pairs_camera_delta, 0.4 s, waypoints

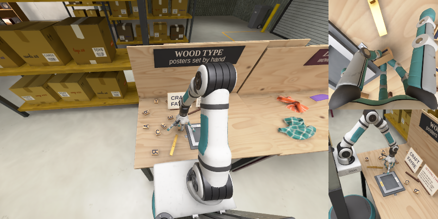R 138 151 907, -1 77 64, 4 -64 77, 22, tips 0 -19 147, 105 -34 136, 11 16 147, -11 16 147, -103 -33 138. Base. Camera 835, 0 -64 -77

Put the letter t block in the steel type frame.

position x=-5 y=-3 z=+5 rotation rx=-11.2 ry=-1.1 rz=-1.5 grip=-15 thumb thumb_x=+0 thumb_y=+7 thumb_z=-3 index index_x=-3 index_y=+1 index_z=+1 middle middle_x=-1 middle_y=-5 middle_z=-2 ring ring_x=+1 ring_y=-5 ring_z=-2 little little_x=-1 little_y=+0 little_z=-1 | base forward=+0 left=+0 turn_left=+0.0
